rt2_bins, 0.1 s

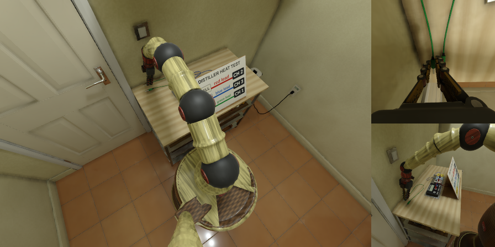R 831 -102 58, 14 15 -98, -97 19 -11, 12. Base. Camera 35 151 957, 35 -27 -90, -60 -80 0

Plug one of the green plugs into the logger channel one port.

0 119 125 138 116 136 126 255 128 128 128
